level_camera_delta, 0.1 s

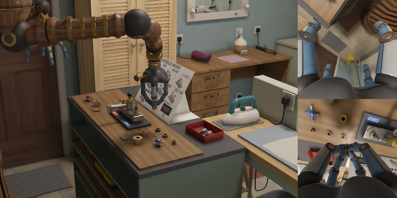R 24 723 1908, 0 100 0, 10 0 99, 9, tips 0 -14 179, 15 0 179, 0 14 179, -14 0 179. L -577 601 2293, 0 100 0, 43 0 -90, 195, tips 0 110 179, 110 0 179, 0 -110 179, -110 0 179. Base. Camera 884, 0 35 94, 100 1 0

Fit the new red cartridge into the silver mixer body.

R478467530500504500491t500514492i480500488m501480487r518500488 L500500501500500500500 B500500500
